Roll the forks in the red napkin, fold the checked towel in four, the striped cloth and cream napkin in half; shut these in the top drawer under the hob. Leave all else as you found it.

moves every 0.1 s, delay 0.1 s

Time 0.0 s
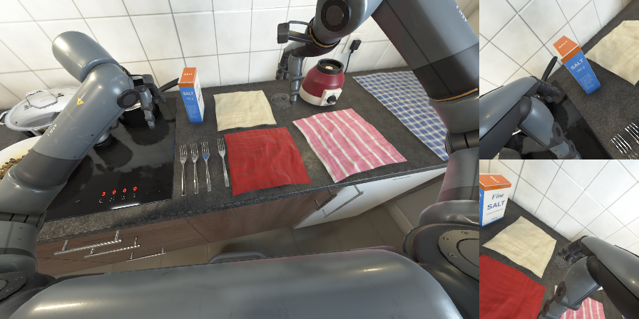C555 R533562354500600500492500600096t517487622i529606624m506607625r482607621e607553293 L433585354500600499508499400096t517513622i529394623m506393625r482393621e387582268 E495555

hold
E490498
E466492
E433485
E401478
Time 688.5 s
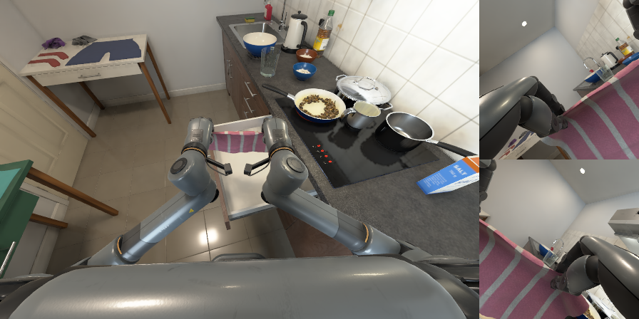C555 R523600347499574567499433574000t516538625i524551625m506551625r487547621e595610251 L474601347499574567501567426000t517462624i524449625m506450625r487452621e410615243 E498555

hold
hold
hold
hold
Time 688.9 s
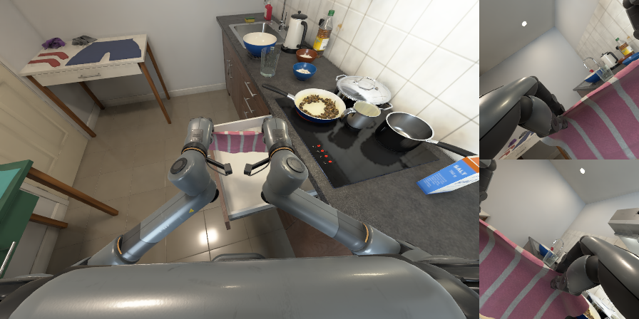C555 R523600347499574567499433574000t516538625i524551625m506551625r487547621e595610251 L474601347499574567501567426000t517462624i524449625m506450625r487452621e410615243 E498555

hold
hold
hold
hold
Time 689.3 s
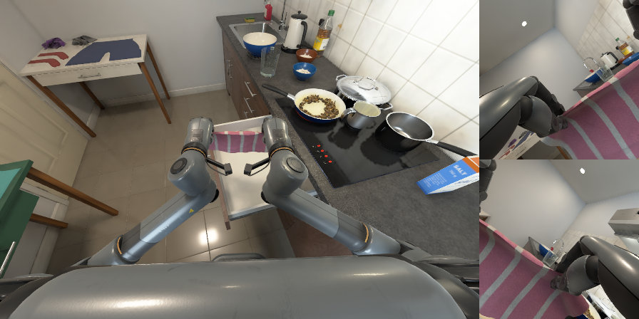C555 R523600347499574567499433574000t516538625i524551625m506551625r487547621e595610251 L474601347499574567501567426000t517462624i524449625m506450625r487452621e410615243 E498555

hold
hold
hold
hold
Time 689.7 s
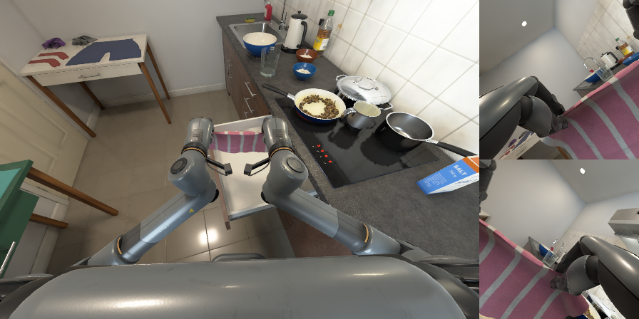C555 R523600347499574567499433574000t516538625i524551625m506551625r487547621e595610251 L474601347499574567501567426000t517462624i524449625m506450625r487452621e410615243 E498555

hold
hold
hold
hold
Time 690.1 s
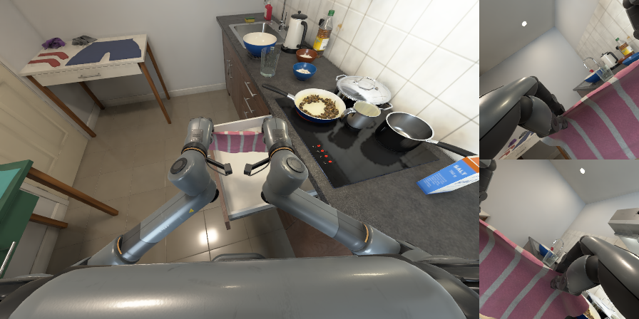C555 R523600347499574567499433574000t516538625i524551625m506551625r487547621e595610251 L474601347499574567501567426000t517462624i524449625m506450625r487452621e410615243 E498555

R510504517497497500500 L510503510497497500500
R519508534494494499500 L520507520495495499500
R524511541494494499500e518482515 L525510526494494499500
R523512540494494499500 L524512526493493499500
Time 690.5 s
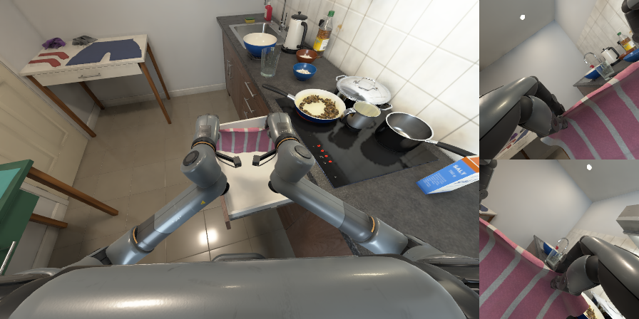C555 R528602356496578563495437577000t516538625i524551625m506551625r487547621e599607254 L480603352497577563505563423000t517462624i524449625m506450625r487452621e417617250 E498555

R518513537493493499500 L520512524493493499500
R514513534493493499500 L516512522494494499500
R511514532494493499500 L512514522494494499500
R510516532494493499500 L510516522494494499500e515492525
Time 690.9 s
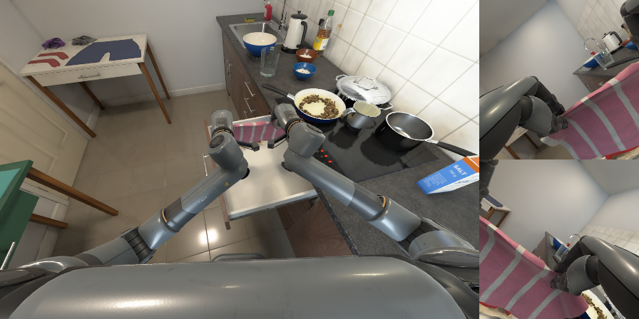C555 R535609373492584553485446583000t516538625i524551625m506551625r487547621e604598263 L488610364491584553515554417000t517462624i524449625m506450625r487452621e434617263 E498555

R506518531494494500500 L507517522493494499500e506488528
R502518529494494500500 L503518522494494499500e502487526
R498519526494496499500 L499519521495496499500e498488521
R496521523495498499500 L496521520495499499500e498491514
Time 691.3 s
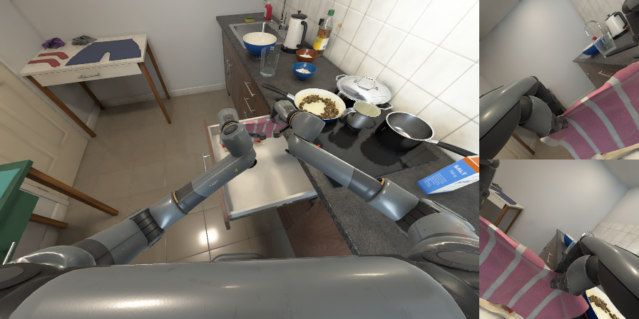C555 R537617385488589544478454586000t516538625i524551625m506551625r487547621e603593272 L490618373488589545523546414000t517461624i524449625m506450625r487452621e435612274 E498555

R495524522496500499500 L495523520495500498500e501495508
R495526522496500498500 L495525520496500498500e503496507
R495528521496500498500 L495528520496501499500
R495529519496500499500 L495530521496501499500e499493511
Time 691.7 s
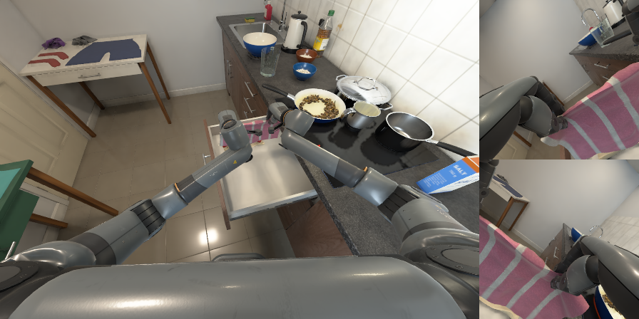C555 R535627394490592539476460588000t516538625i524551625m506551625r487547621e598594279 L488628381489591539524540412000t517461624i524449625m506450625r487452621e436610277 E498555

R494531517496500499500 L493532520496500498500e496490514
R493529516496500499500 L492529519496500498500e499491511
R495518509 L495518511
R499506502 L498506503
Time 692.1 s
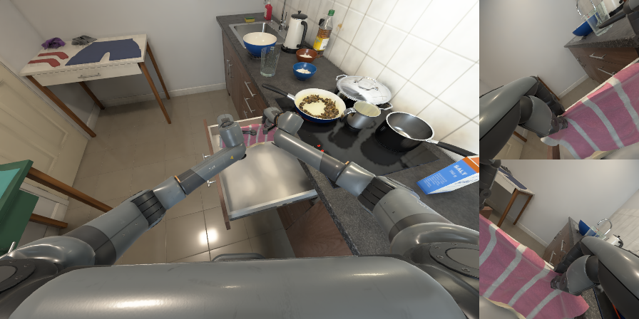C555 R533640401491594533476466591000t516538625i524551625m506551625r487547621e589595285 L486641389491594533525534409000t517461624i524449625m506450625r487452621e436607282 E498555

hold
hold
hold
hold
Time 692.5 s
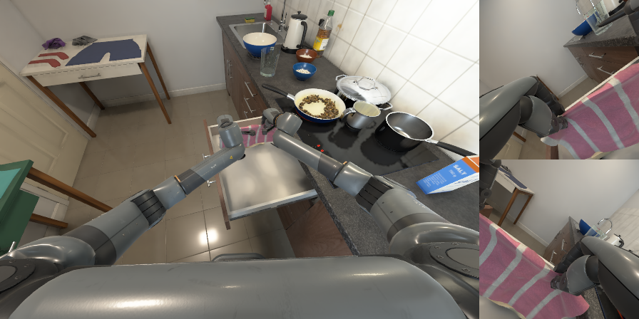C555 R532640402491594533476465591000t516538625i524551625m506551625r487547621e587596286 L485641389491594533524534409000t517461624i524449625m506450625r487452621e436606283 E498555

R499500500 L500500500
R499499499
hold
hold
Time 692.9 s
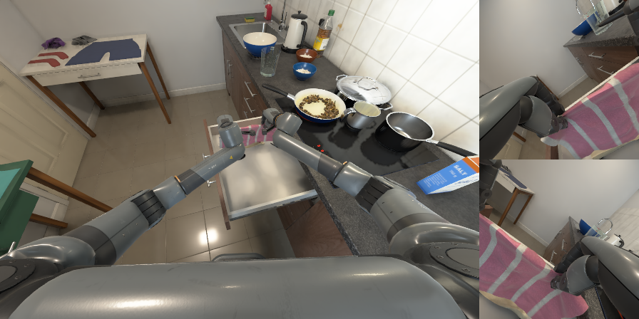C555 R532640401491594533476466591000t516538625i524551625m506551625r487547621e588596286 L486641389491594533524534409000t517461624i524449625m506450625r487452621e436606282 E498555

hold
hold
hold
hold
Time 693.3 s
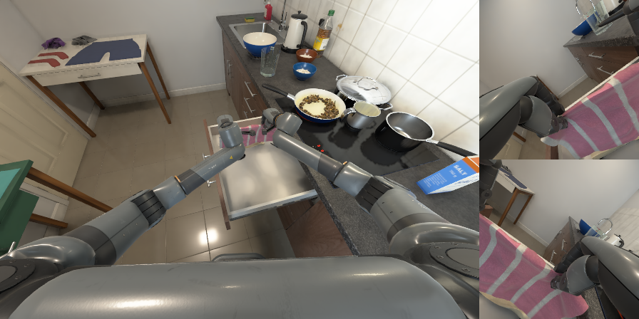C555 R532640401491594533476466591000t516538625i524551625m506551625r487547621e588596286 L486641389491594533524534409000t517461624i524449625m506450625r487452621e436606282 E498555

hold
hold
R500511501 L500511500
R500521500 L500522500
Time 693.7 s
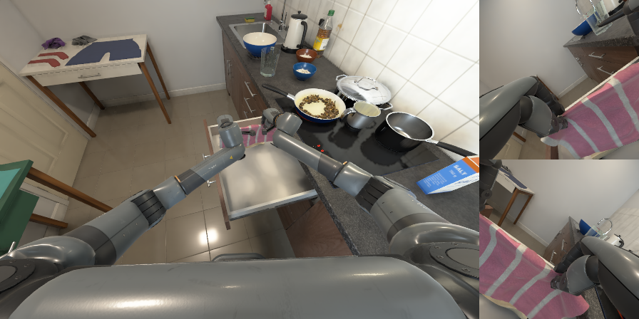C555 R532641401491594533476465591000t516538625i524551625m506551625r487547621e588596286 L486641389491594533524535409000t517461624i524449625m506450625r487452621e436606282 E498555

R500524497499500499500 L500525498499500500500
R501522495498500499500 L501522494498500500500
R502520491498500499500 L502520490497500499500
R503518487498500500500 L503518488
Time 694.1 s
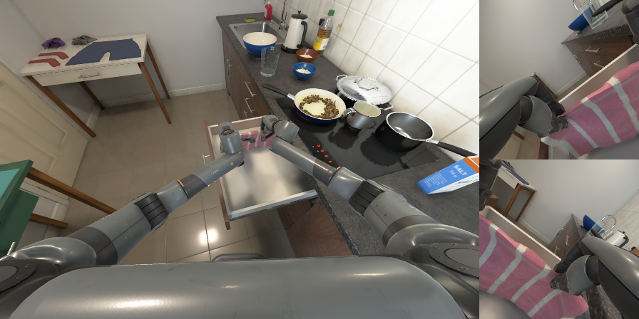C555 R533651400492595531476468592000t516538625i524551625m506551625r487547621e584599285 L486652387491595531524532409000t517461624i524449625m506450625r487452621e438608281 E498555

R504518486497500500500e505503493 L504518487498500499500
R504520486497500499500e505503493 L504520486497500499500
R504519485497500499500e503504492 L504520485497500499500
R504520483497500499500e503505490 L504520483497500499500
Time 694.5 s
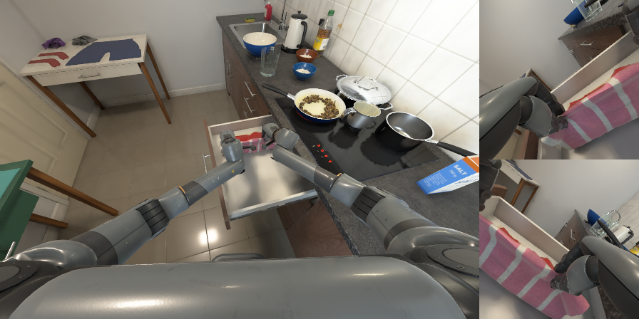C555 R534661393493596527476472593000t516538625i524551625m506551625r487547621e586602280 L488661380493596527525528407000t517461624i524449625m506450625r487452621e439611276 E498555

R504518483497500499500 L504518483497500499500
R504517482497500499500 L504517483497500499500
R504515484 L504515484497500500500
R505515485499500500500 L504515484
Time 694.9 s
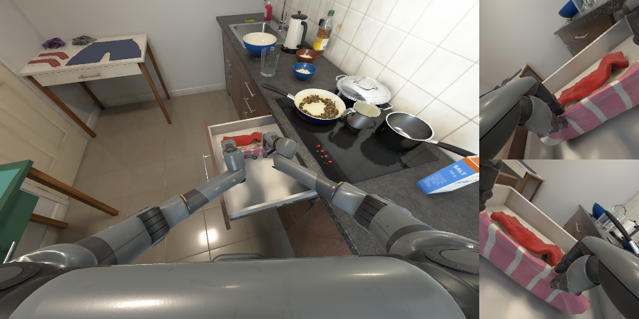C555 R536668386494597524475476594000t516538625i524551625m506551625r487547621e587604277 L489668374494597523525524406000t517461624i524449625m506450625r487452621e439613273 E498555

R504513485498500500500 L504514484499500500500e497504493
R504513484 L504513485499500499500
R504512485 L503512486
R504512485499500500500 L504512485498500500500
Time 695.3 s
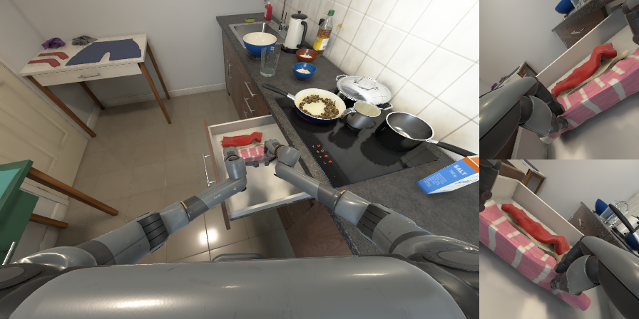C555 R538674379494597522475478594000t516538625i524551625m506551625r487547621e588606272 L491674367494597522525522406000t517461624i524449625m506450625r487452621e439615270 E498555

R504511485 L504511485
R504509487499500500500 L503509486
R502505492 L502505492
R500501497
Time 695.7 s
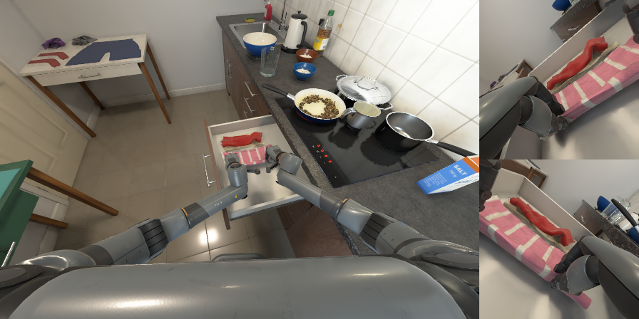C555 R539678374494598521475479595000t516538625i524551625m506551625r487547621e589608267 L493679361494598520525521406000t517461624i524449625m506450625r487452621e439616266 E498555

hold
L500500500
hold
hold
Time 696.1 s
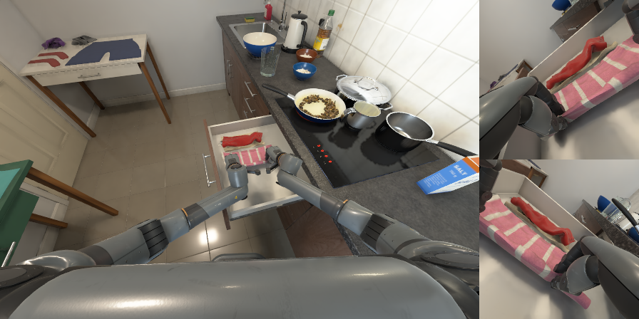C555 R539678373494598520475479595000t516538625i524551625m506551625r487547621e590608266 L493679361494598520525521406000t517461624i524449625m506450625r487452621e439617266 E498555

hold
R500500499 L500499499
hold
hold
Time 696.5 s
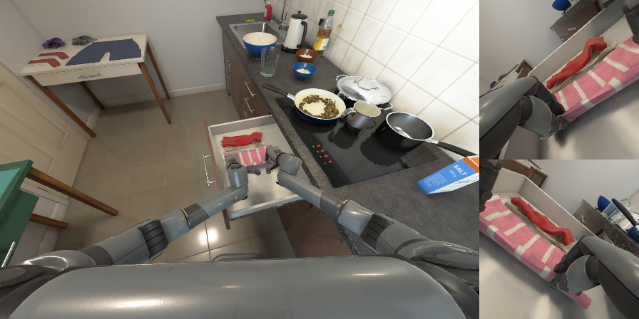C555 R539678373494598520475479595000t516538625i524551625m506551625r487547621e590608266 L493679360494598520525521406000t517461624i524449625m506450625r487452621e439617266 E498555

R500499500
hold
R500500500499500499500t503523491i499487495m500494497r500501500 L500500499499500499500t502479491i499514494m500506496r500499500
R501500498497500499500t502513495i500496498m500500498r500506500 L501500498497500499500t501488496i500506498m500500498r500495500
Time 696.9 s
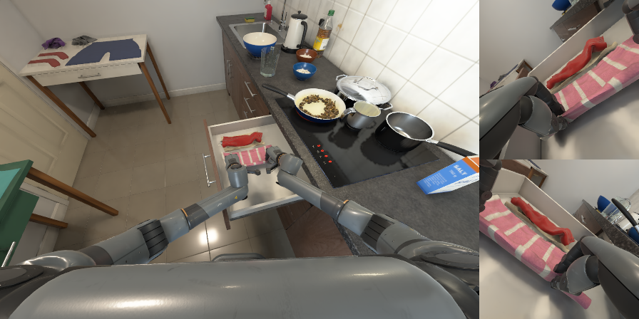C555 R540678373495598520475480595000t516538625i524551625m506551625r487547621e590608266 L493679360495598520525520405000t517461624i524449625m506450625r487452621e439617266 E498555

R501499497496500499500t501503498i500504500m500503499r499508500 L501500497496500499500t500498499i500496500m500495499r499492500
R501500496495500499500t501494499i501510500m500510500r499513501 L501500497495500499500t500507500i501491499m500489500r499487501
R501500496495500499500t502500499i501505499m500504500r500505500 L501500496495500499500t501503500i501494499m500495500r499494500
R501500497496500499500t501494500i501510498m500508500r499507500 L502499497496500499500t501509500i501490499m500492500r499493500
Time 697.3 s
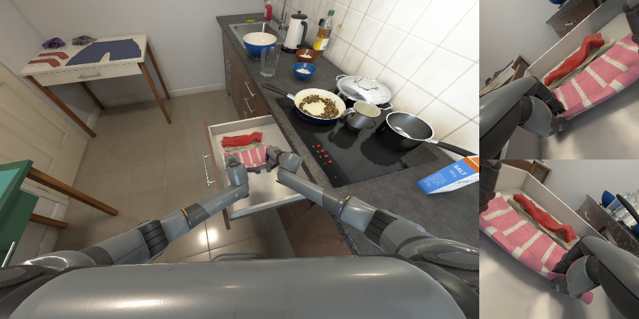C555 R540678371496599513475486596005t517536623i524557625m506558624r486558621e592605269 L493679359496599513526513404006t517465624i524442624m506441625r486441621e439617266 E498555

R501500496496500499500t500498500i500504499m500502500r500502500 L501499496496500499500t500503500i500496500m500498500r500498500
R501499496497500499500t500492500i501508500m500507500r499507500 L501499496497500499500t500508500i501493500m500493500r499492500
R501499495497500499500t500495500i500504500m500504500r500504500 L501500495498500499500t500504500i500497500m500496500r500496500
R501499495t500491500i501508500m500509500r499509500 L501499495498500499500t500508500i501492500m500492500r499492500
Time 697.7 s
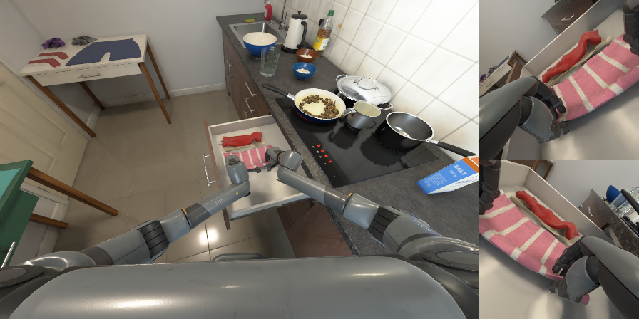C555 R541678369498600508475492596018t517530623i525564624m506564624r486564621e594604270 L494679357498600508526509404019t517471624i525435624m506435625r486435621e439617265 E498555

R501498495498499499500t500496500i500503500m500504500r500504500 L501498495498500500500t500503500i500497500m500496500r500497500
R502498495497500499500t500492500i501507500m500508500r499508500 L501498495498500500500t500507500i501493500m500492500r499492500
R501497495498500499500t500496500i500504500m500504500r500504500 L502498495497500499500t500504500i500497500m500497500r500497500e497499501
R501497495498500499500t500491500i501508500m500508500r499508500 L501498495t500508500i501492500m500492500r499492500e494498503
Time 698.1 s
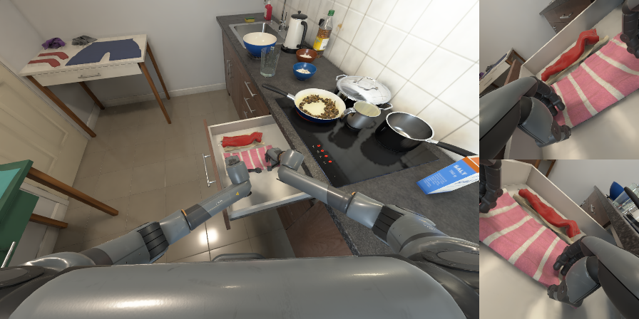C555 R541677367499600505475494597031t517523623i526570624m506571624r485571621e595603270 L495678355499600505526506404031t517477624i526429624m506429625r485429621e439617264 E498555

R502497494t500496500i500503500m500503500r500503500 L501496495498500500500t500503500i500497500m500497500r500497500e494499502
R501494495499500500500t500492500i501507500m500507500r499507500 L501494495t500508500i501493500m500493500r499493500e496500499
R502491494t500497500i500504500m500503500r500503500 L501491495t500504500i500497500m500497500r500497500e495499499
R501488495t500492500i501508500m500508500r499508500 L502488494t500508500i501492500m500493500r499493500e490497503
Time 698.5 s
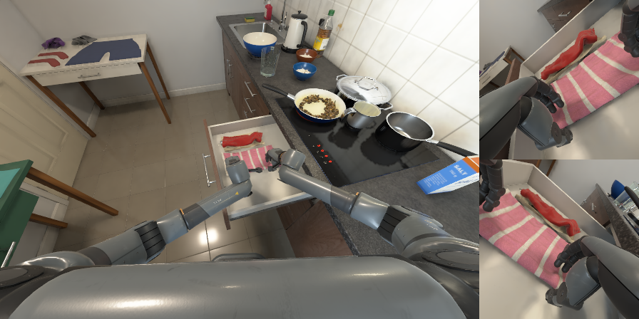C555 R542674364499600503475497597046t517515623i526578624m506578624r485578621e598601269 L495675352499600503526503403046t517485624i526422624m506422625r485422621e437617265 E498555

R501485495t500497500i500503500m500503500r500503500e510491499 L502484494t500503500i500497500m500497500r500497500e489496505
R501480496t500492500i501507500m500508500r499507500 L501480496t500507500i501493500m500493500r499493500e492497503
R502475497t500497500i500503500m500503500r500503500 L501476497t500503500i500497500m500497500r500497500
R501470497t500492500i501507500m500507500r499507500 L500471497500500500500t500508500i501493500m500492500r499492500
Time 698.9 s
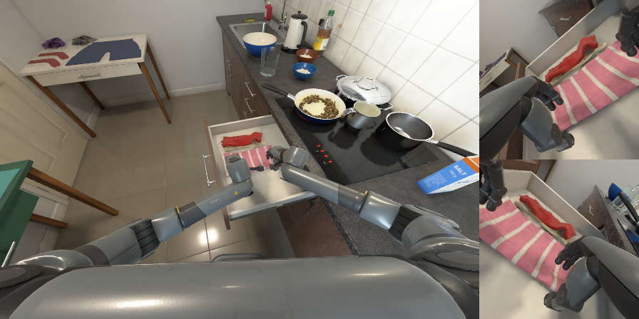C555 R542668363499600503475496597058t517510624i527584624m506584624r484584621e601598268 L496668350499600503526503403057t517490624i527416624m506416625r484416621e434616266 E498555

R500475498 L500475497
R500487499 L500487498
Lm500499500r500499500
hold
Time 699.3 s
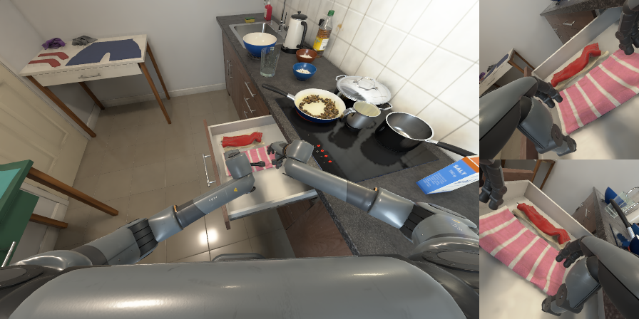C555 R542659362499600503475497597069t517504624i527589624m506589624r484589621e605594268 L496660350499600503526503403069t517496624i527411624m506410625r484410621e433616266 E498555

hold
hold
R498478503500503500500t500498500i500502500m500502500r500502500 L498478504500503500500t500503500i500497500m500497500r500497500
R495457505500506500500 L496457507500506500500
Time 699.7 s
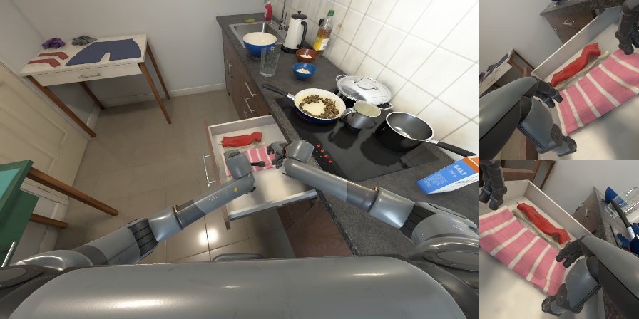C555 R542659362499600503475497597070t517503624i527589624m506590624r484590621e605594268 L496659349499600503525503403070t517497624i527411624m506410625r484410621e432616266 E498555

R493452505500507500500t500496500i500505500m500505500r500505500 L493452508500507500500t500504500i500495500m500495500r500495500e489491513
R493456503500507500500t500498500i500502500m500502500r500502500 L491457507500507500500i500497500m500498500r500498500
R493461501499506500500t500497500i500504500m500504500r500504500e501490511 L490461507500507500500t500503500i500497500m500497500r500498500
R492466499499506500500m500502500r500502500e500490512 L489465506499506500500i500498500r500498500
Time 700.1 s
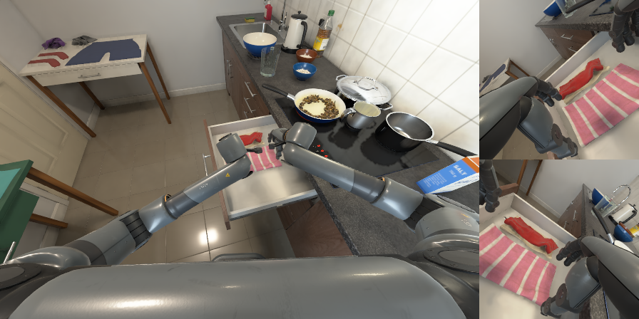C555 R540638364499600503485496599077t516500624i528593624m506593624r483593621e606590271 L493639353500600503515503401078t516501624i528406625m506406625r483406621e429613271 E498555

R492469497499506500500t500498500m500503500r500503500 L487468505499505500500
R491470496499505499500t501498500i500502500 L484469505499505500500t500501500i500499500m500499500r500498500
R490473494499505499500 L481472504498506500500m500499500
R490476492498506500500m500501500r500501500 L479476503498506500500t500501500i500499500m500498500r500499500
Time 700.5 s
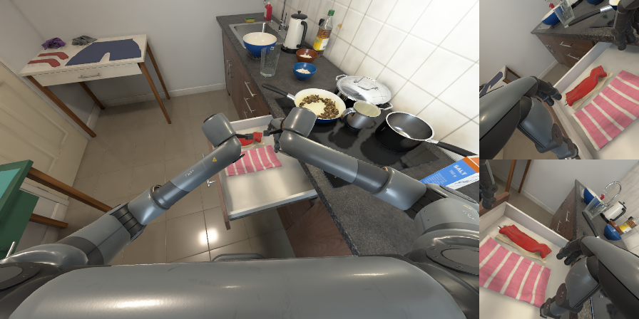C555 R536625362500600502494498600083t517497623i528596624m506596624r483596621e606587276 L486625355500600502506502400082t516503624i528404625m506404625r483403621e424609274 E498555

R489480491498506500500t500499500m500501500 L477479502499505500500
R490484491499505500500 L477483502499505500500m500499500
R494491494 L485490501
R498497498500501500500 L495497500500501500500
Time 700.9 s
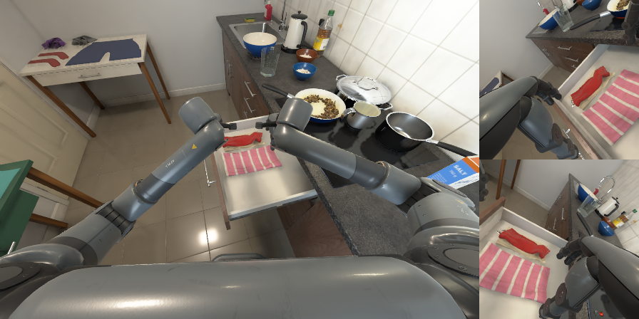C555 R531617358500600500502500600085t517496623i528597624m506597624r483597621e603587280 L477617356501600500498500400084t516504624i528403625m506402625r483403621e418607275 E498555

hold
hold
hold
hold
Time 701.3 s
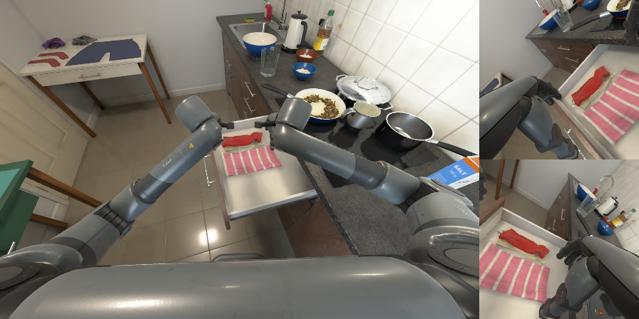C555 R531617358500600500502500600085t517496623i528597624m506597624r483597621e603587280 L476617356500600500498500400084t516504624i528403625m506402625r483403621e417607274 E498555

B498500500
B494500502
B487500503
B480500505
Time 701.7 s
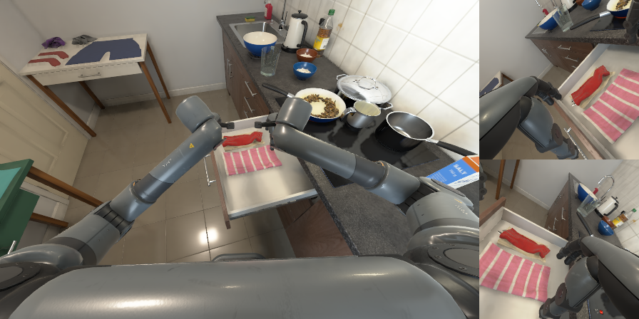C555 R531617358500600500502500600085t517496623i528597624m506597624r483597621e603587280 L476617356500600500498500400084t516504624i528403625m506402625r483403621e417607274 E498555

B473500507
L500498497 B466500509
B460500510
R500499498 B455499511
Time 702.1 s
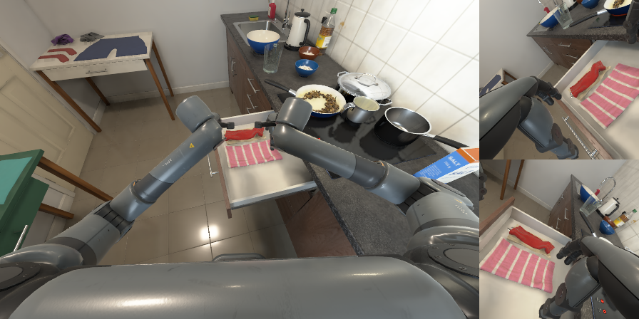C555 R531617358500600500502500600085t517496623i528597624m506597624r483597621e603587281 L477617356500600500498500400084t516504624i528403625m506402625r483403621e418607276 E498555

B450499513
B444499513
B440499512
B437499514
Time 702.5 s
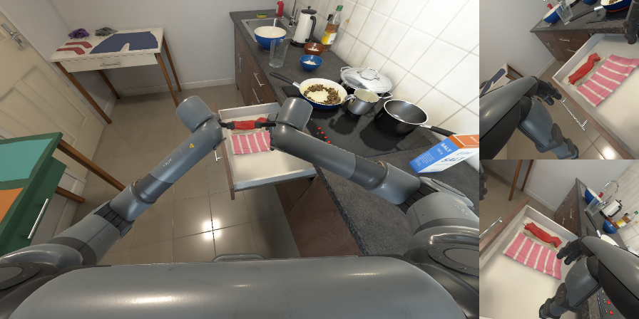C555 R531617358500600500502500600085t517496623i528597624m506597624r483597621e603587282 L477617356500600500498500400084t516504624i528403625m506402625r483403621e418607277 E498555

B434499515
B431499516
B430499516
B429499517
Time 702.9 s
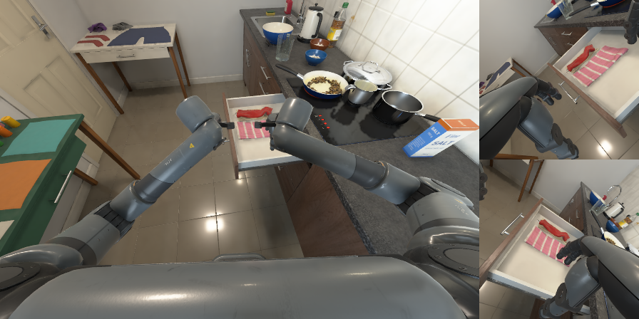C555 R531617358500600500502500600085t517496623i528597624m506597624r483597621e603587283 L477617356500600500498500400084t516504624i528403625m506402625r483403621e418607279 E498555

B428499517
B428499517
B429499516
B431499516
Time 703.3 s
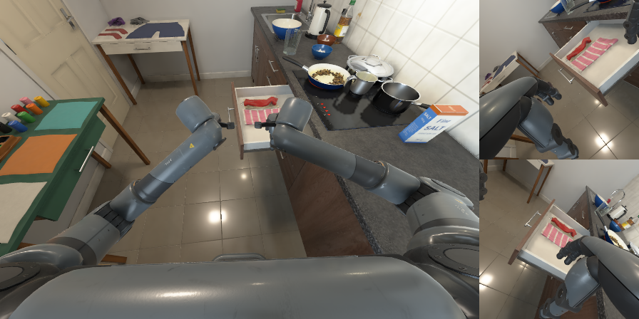C555 R531617358500600500502500600085t517496623i528597624m506597624r483597621e603587283 L477617356500600500498500400084t516504624i528403625m506402625r483403621e418607279 E498555

B434499516
B437499515
B440499514
B444499513
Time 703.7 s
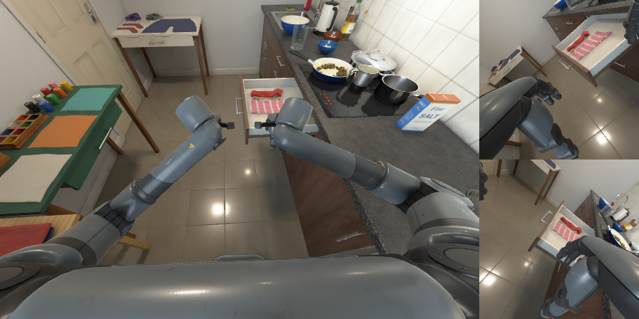C555 R531617358500600500502500600085t517496623i528597624m506597624r483597621e603587283 L477617356500600500498500400084t516504624i528403625m506402625r483403621e418607278 E498555

B449499512
B455499510
B461499508
B466500506
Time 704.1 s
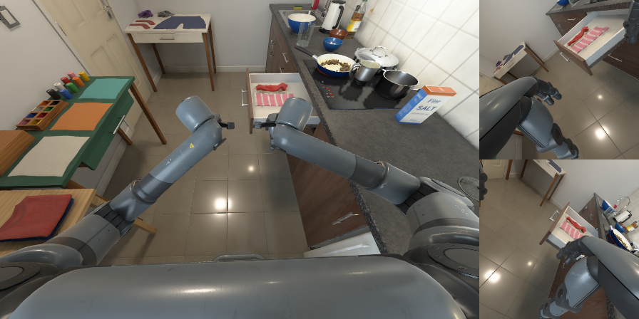C555 R531616358500600501502499600085t517496623i528597624m506597624r483597621e603587282 L477616357500600500498500400084t516504624i528403625m506402625r483403621e418607278 E498555

B472500505
B479500505
B486500505
B493500502
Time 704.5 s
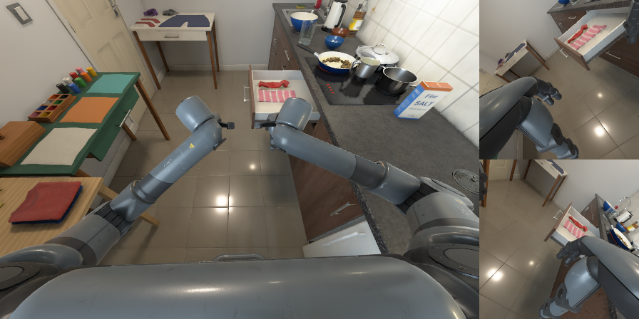C555 R531616358500600501502499600085t517496623i528597624m506597624r483597621e603587281 L477616357500600500498500400084t516504624i528403625m506402625r483403621e417607276 E498555

B499500499
B501500494
B501500488
B502500480
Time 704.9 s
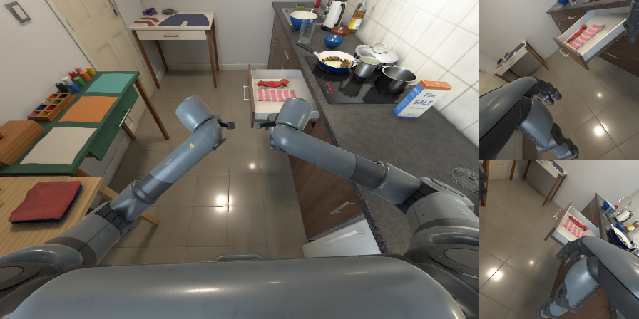C555 R531617358500600500502500600085t517496623i528597624m506597624r483597621e603587280 L477617356500600500498500400084t516504624i528403625m506402625r483403621e417607273 E498555

B502500474
B502500468
L501500500 B503500463
R501500500 L501500500 B504500457
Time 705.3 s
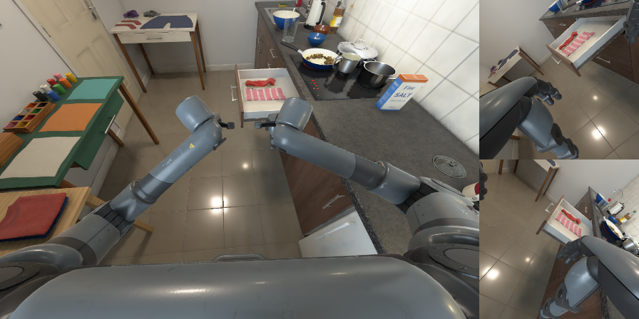C555 R531617358500600500502500600085t517496623i528597624m506597624r483597621e602587281 L477617356500600500498500400084t516504624i528403625m506402625r483403621e417607273 E498555

B504500452
L501500500 B504500446
R501500499 B504499442
B505499437
